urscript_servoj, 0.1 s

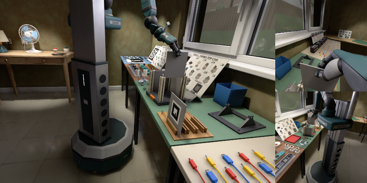R joints 96 51 114 -35 47, 38 -589 1006, 41 -39 -83, -66 -75 3, 0, tips 15 38 125, 23 52 126, 7 53 125. Torso joints 829. Base. Camera -762 -878 1095, 77 52 -36, 57 -82 5
servoj([1.6680, 0.8848, 1.9856, -0.6022, 0.8228])
rq_move(255)
set_thumb([0.015, 0.038, 0.125])
set_index([0.023, 0.052, 0.126])
set_middle([0.007, 0.053, 0.125])
set_torso([0.829])
set_base([0.000, 0.000, 0.0000])

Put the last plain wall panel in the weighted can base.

servoj([1.6698, 0.9178, 1.9713, -0.6231, 0.8336])
set_thumb([0.018, 0.052, 0.120])
set_index([0.021, 0.044, 0.123])
set_middle([0.006, 0.049, 0.123])
set_base([0.000, 0.000, -0.0002])
